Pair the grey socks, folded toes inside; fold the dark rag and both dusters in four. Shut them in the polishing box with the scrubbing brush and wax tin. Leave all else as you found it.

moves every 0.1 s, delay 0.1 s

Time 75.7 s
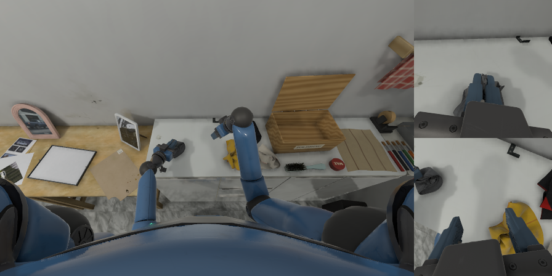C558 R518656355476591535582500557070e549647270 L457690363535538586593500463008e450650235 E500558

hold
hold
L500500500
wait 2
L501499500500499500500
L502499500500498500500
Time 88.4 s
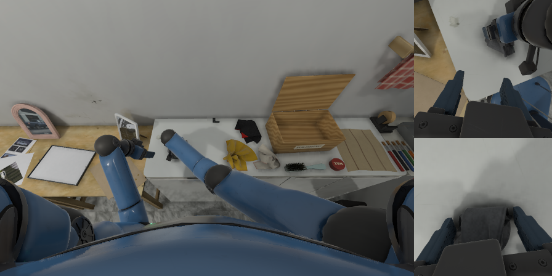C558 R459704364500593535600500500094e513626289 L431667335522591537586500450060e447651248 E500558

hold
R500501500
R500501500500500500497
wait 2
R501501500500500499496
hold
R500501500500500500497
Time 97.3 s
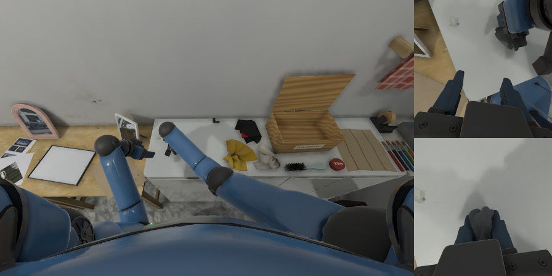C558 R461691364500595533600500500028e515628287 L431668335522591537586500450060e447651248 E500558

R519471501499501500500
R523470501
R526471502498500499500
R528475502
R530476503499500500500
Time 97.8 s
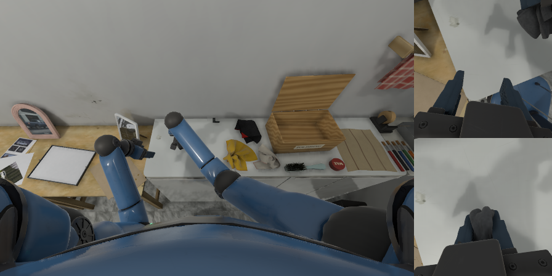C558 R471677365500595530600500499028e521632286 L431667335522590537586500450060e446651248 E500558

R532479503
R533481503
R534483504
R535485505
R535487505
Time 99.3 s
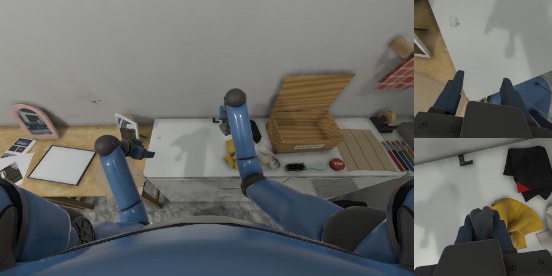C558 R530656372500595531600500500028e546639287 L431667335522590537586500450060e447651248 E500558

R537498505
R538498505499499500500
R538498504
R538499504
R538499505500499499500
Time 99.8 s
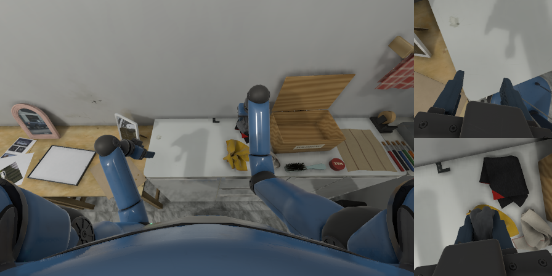C558 R551655375500596530600500501028e554639289 L431668335522590537586500450060e447651248 E500558

R538498505
R536498505500499500500
R529500504
R520500502
R510499501
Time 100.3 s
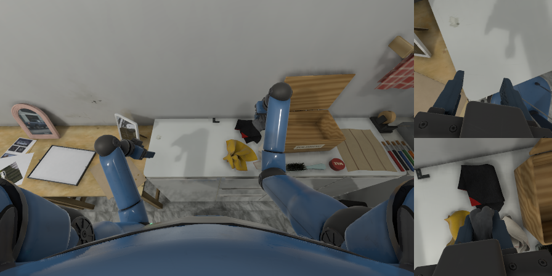C558 R570655378499596529600500503028e562637291 L431667335522590537586500450060e446651248 E500558

hold
hold
hold
R500500500
hold
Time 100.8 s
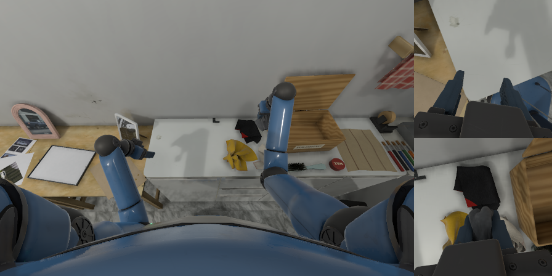C558 R573654378499596529600500503028e563637291 L431668335522591537586500450060e447651248 E500558

B500499500
B500498500
B500497500
B500496500
B500495500
B500494500
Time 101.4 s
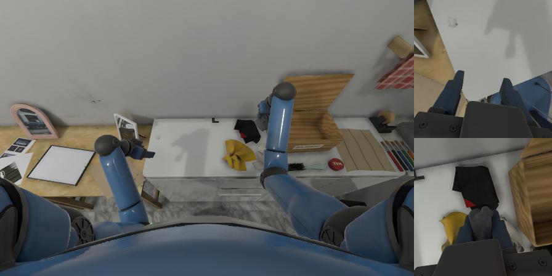C558 R573654378500596529600500503028e563637291 L431668335522590537586500450060e446651248 E500558

B500492500
B500491500
B500491500
B500491500
B500490500
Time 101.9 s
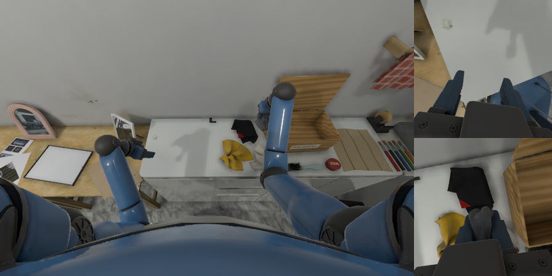C558 R573655378499596529600500502028e562637291 L431667335522591537586500450060e446651248 E500558

B500490500
B500490500
B500490500
B500490500
B500491500
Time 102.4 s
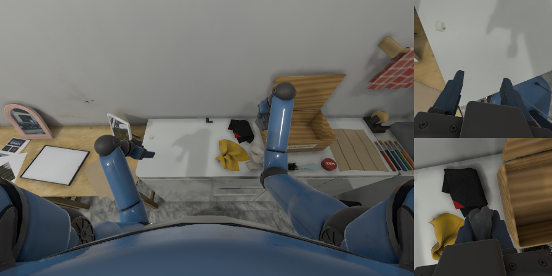C558 R573654378499596529600500503028e562637291 L431668335522591537586500450060e446651248 E500558

B500492500
B500492500
B500493500
B500495500
B500496500
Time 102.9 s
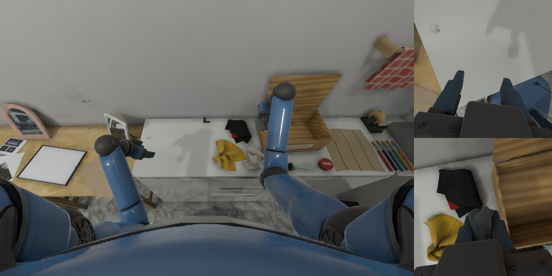C558 R573655378499596529600500503028e563637291 L431667335522591537586500450060e446651248 E500558

B500497500
hold
B500497500
B500490500
B500480501
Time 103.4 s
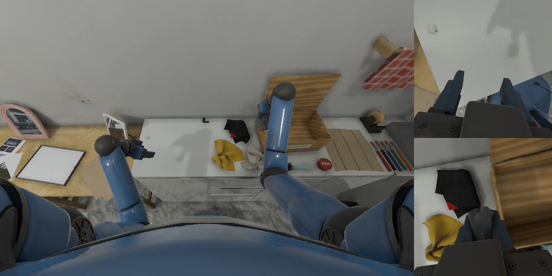C558 R573654378500596529600500503028e563637291 L431668335522590537586500450060e447651248 E500558

B500470501
B500461500
B500454500
B500448500
B500445500
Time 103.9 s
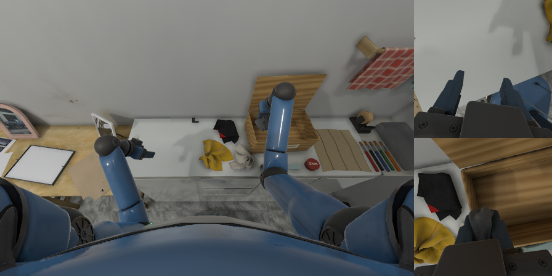C558 R573654378500596529600500502028e560637291 L431668335522590537586500450060e444651248 E500558

B500443501
B500444501
B500446500
B500449500
B500455501
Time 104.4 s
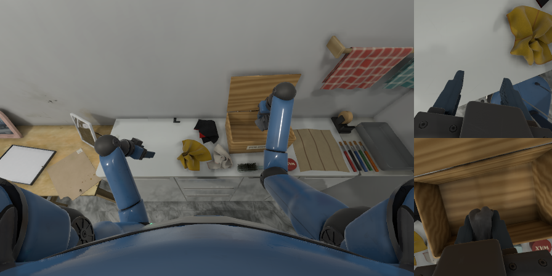C558 R572655378499596529600500502028e560637291 L431667335521591537586500450060e443651248 E500558

B500462501
B500471500
B500481500
B500491500
hold
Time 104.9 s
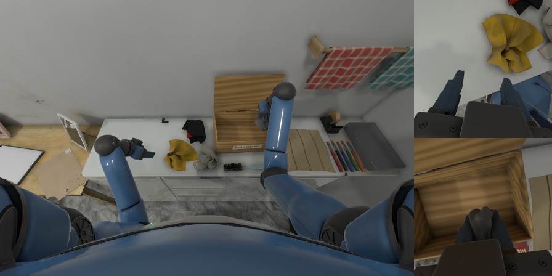C558 R572655378499596529600500503028e561637291 L431667335521591537586500450060e445651248 E500558

hold
hold
hold
hold
hold
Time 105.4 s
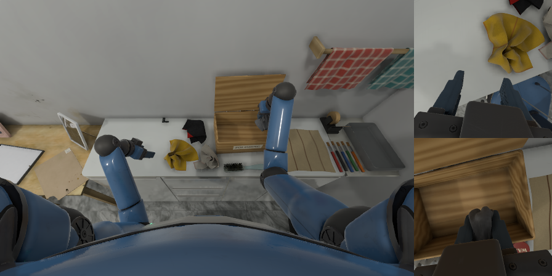C558 R573654378500596529600500503028e563637291 L431668335522590537586500450060e447651248 E500558

hold
hold
hold
R501502504
R503505510
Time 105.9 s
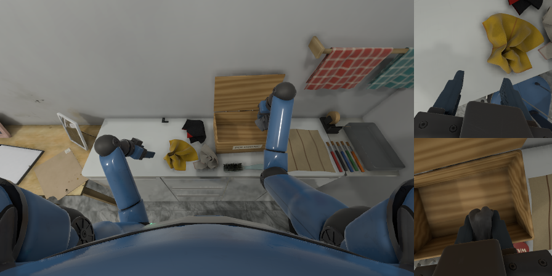C558 R573655378500596529600500503028e563637291 L431668335522590537586500450060e447651248 E500558

R504510517500499500500
R504514521501499500500
R505516522501499500500
R505518521501499500500
R504520518501499500500
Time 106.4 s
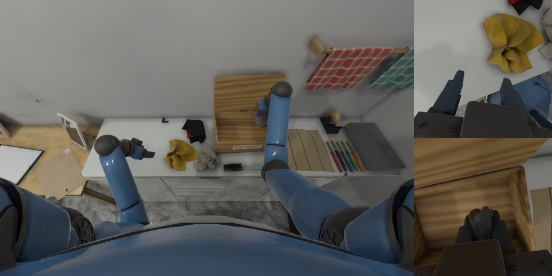C558 R575662388499595530600500504028e564634296 L431668335522591537586500450060e446651248 E500558

R503522513501499500500
R503522509
R502522506
R501523505
R501523504
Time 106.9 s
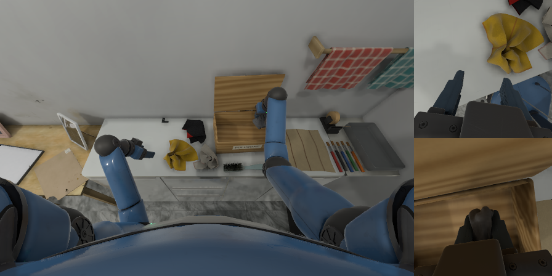C558 R576674395499595531600500505028e565632299 L431667335522591537586500450060e446651248 E500558

R501523503
R501523502
R501521501
R500519501
R500517500
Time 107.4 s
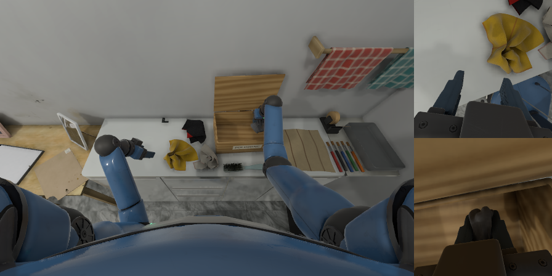C558 R577687396499595531600500505028e565631299 L431667335522591537586500450060e446651248 E500558

R500516500
R500517500
R500516501
R500513500
R500508500
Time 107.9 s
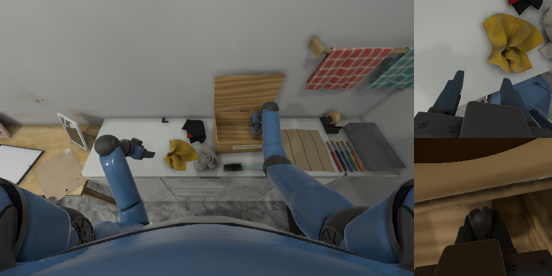C558 R577696396499595531600500505028e565631300 L431667335522591537586500450060e446651248 E500558

R500504500
hold
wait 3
R500500500
R500501500
R500503500
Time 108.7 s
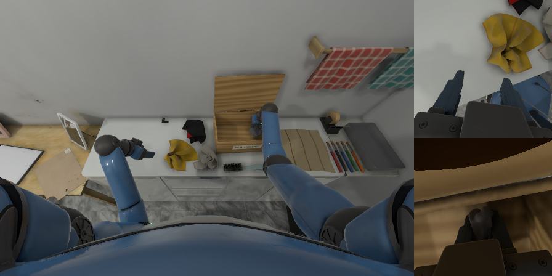C558 R577698396499595531600500505028e565631300 L431668335522591537586500450060e446651248 E500558

R500505500500499500500
R500505500
R500505499
R500505499
R500504500
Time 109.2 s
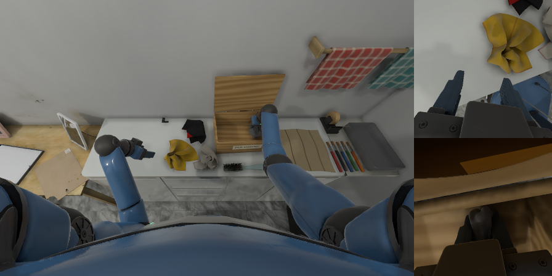C558 R577701396498595531600500506028e565630301 L431668335522591537586500450060e446651248 E500558

R500503500
hold
hold
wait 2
R500501500500500501540
R500501500500500501540
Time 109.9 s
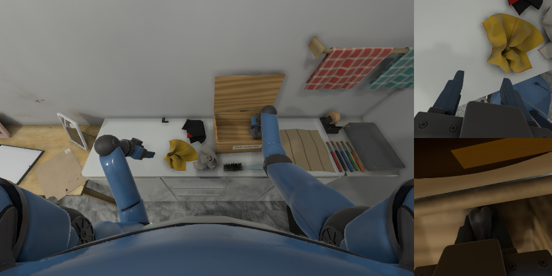C558 R577702396498595531600500506028e566630301 L431668335522590537586500450060e447651248 E500558

R500500500500500500540
R500500500500500499540
R500500500500500500535
hold
hold
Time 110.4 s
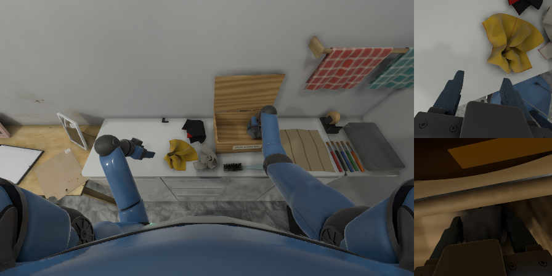C558 R577702396498595531600500506068e566630301 L431668335522591537586500450060e446651248 E500558

hold
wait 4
R500499500
hold
hold
R499499499
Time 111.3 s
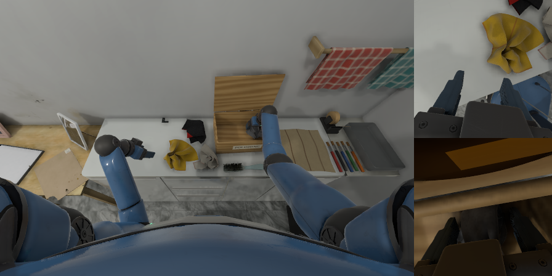C558 R577702396498595531600501506084e566630301 L431667335522591537586500450060e446651248 E500558

R499496499
R500491499
R501484499
R501479499
R500478499500500499500
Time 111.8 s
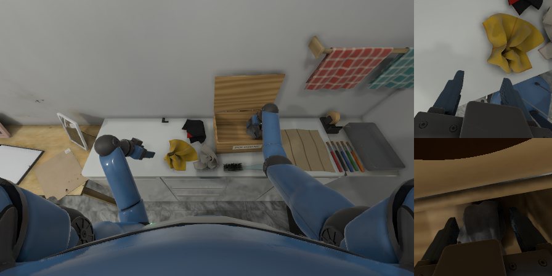C558 R577697396498595531600500506084e565631300 L431668335522591537586500450060e446651248 E500558

R500479498
R500479497
R500477497
R499474495499500500500
R498472492498500500500
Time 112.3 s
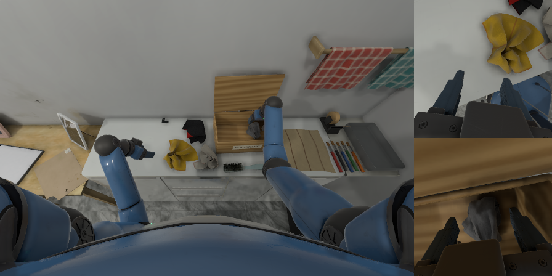C558 R577684395499595531600500506084e565632298 L431668335522591537586500450060e447651248 E500558

R497471488497500500500
R496472486497500500500
R496473485497500500500
R496474485497500500500
R497479487
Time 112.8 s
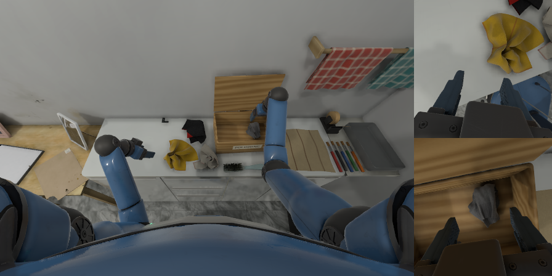C558 R575669388499596526600500506084e564634296 L431668335522591537586500450060e447651248 E500558

R498486491498500500500
R499493496
hold
R500500500
hold
R500499499500500500497 L500500500500500500495
